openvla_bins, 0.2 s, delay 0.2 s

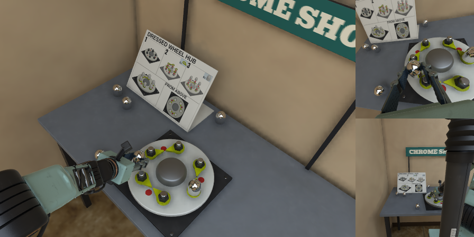R -138 140 966, 32 -2 95, 88 38 -29, 44. Base. Camera 951, 6 -67 -74

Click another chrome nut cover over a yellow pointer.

129 134 126 128 129 129 64 128 128 128
